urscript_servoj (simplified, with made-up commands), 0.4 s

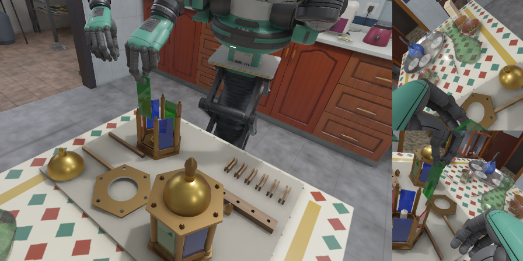R joints 44 99 -36 116 117 -46 -10, 453 -312 245, -2 27 -96, 89 44 10, 30, tips 15 24 124, 21 69 126, 4 69 125, -12 70 122, -28 72 109. L joints 112 3 -96 74 71 -73 69, 578 -121 270, 0 -1 -100, -99 12 0, 0, tips 15 -40 124, 24 -53 125, 6 -54 125, -10 -42 56, -22 -42 51. Torso joints 229. Base. Camera 1015 194 515, -75 -28 -60, -41 91 10
right: servoj([0.7696, 1.7234, -0.6267, 2.0319, 2.0463, -0.8076, -0.1668])
right: rq_move(175)
right: set_thumb([0.015, 0.024, 0.124])
right: set_index([0.021, 0.069, 0.126])
right: set_middle([0.004, 0.069, 0.125])
right: set_ring([-0.012, 0.070, 0.122])
right: set_little([-0.028, 0.072, 0.109])
left: servoj([1.9497, 0.0517, -1.6674, 1.2829, 1.2338, -1.2762, 1.1962])
left: rq_move(255)
left: set_thumb([0.015, -0.040, 0.124])
left: set_index([0.024, -0.053, 0.125])
left: set_middle([0.006, -0.054, 0.125])
left: set_ring([-0.010, -0.042, 0.056])
left: set_little([-0.022, -0.042, 0.051])
set_torso([0.229])
set_base([0.000, 0.000, 0.0000])

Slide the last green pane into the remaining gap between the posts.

right: servoj([0.7731, 1.7271, -0.6240, 2.0338, 2.0501, -0.8099, -0.1656])
right: rq_move(176)
right: set_thumb([0.015, 0.025, 0.124])
right: set_ring([-0.012, 0.071, 0.122])
left: servoj([1.8473, 0.0509, -1.7770, 1.3134, 1.1288, -1.1648, 1.3001])
left: set_thumb([0.017, -0.056, 0.118])
left: set_index([0.021, -0.045, 0.122])
left: set_middle([0.005, -0.046, 0.121])
set_torso([0.227])
